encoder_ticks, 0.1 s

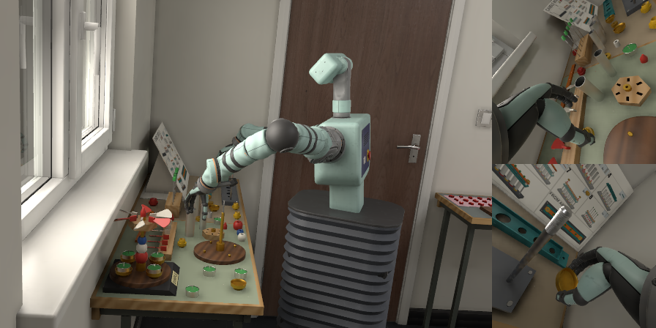R joints 51 56 -33 59 86 -61 9, 643 -422 85, 0 0 -100, 98 17 0, 39, tips 13 11 105, 20 63 105, 6 63 106. L joints 57 105 -78 120 85 -24 20, 420 380 114, 0 0 -100, -91 42 0, 61, tips 12 -2 105, 20 -76 105, 5 -76 105. Torso joints 240. Base. Camera -239 1872 689, 31 -92 -23, -94 -34 9
2634,2684,1678,2719,3032,1349,2154,39,13,11,105,20,63,105,6,63,106,2691,3238,1165,3414,3017,1776,2278,61,12,-2,105,20,-76,105,5,-76,105,240,0,0,2048

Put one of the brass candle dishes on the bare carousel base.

2681,2697,1679,2749,3067,1275,2180,25,13,21,104,19,59,104,6,57,104,2691,3237,1165,3413,3018,1777,2277,61,12,-3,105,20,-75,105,5,-76,105,240,0,0,2048
